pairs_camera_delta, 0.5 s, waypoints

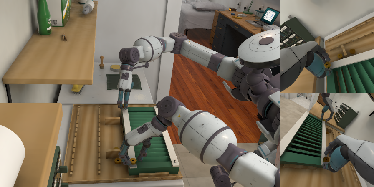R -79 51 1436, -9 90 43, -21 41 -89, 31, tips 21 32 153, 33 83 155, 9 83 154. L -23 251 1083, -10 87 47, 93 -8 35, 29, tips 22 -34 153, 34 -83 154, 9 -84 154. Base. Camera 825, 7 -87 -48

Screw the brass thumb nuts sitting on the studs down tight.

R: position x=-1 y=+3 z=+4 rotation rx=+2.2 ry=-26.3 rz=-14.8 grip=-1 thumb thumb_x=+0 thumb_y=+0 thumb_z=+0 index index_x=+0 index_y=+0 index_z=+0 middle middle_x=+0 middle_y=+0 middle_z=+0 | L: position x=-1 y=+2 z=+2 rotation rx=+1.0 ry=-25.8 rz=-14.0 grip=+1 thumb thumb_x=+0 thumb_y=+0 thumb_z=+0 index index_x=+0 index_y=+0 index_z=+1 middle middle_x=+0 middle_y=+1 middle_z=+0 | base forward=+0 left=+0 turn_left=+0.0
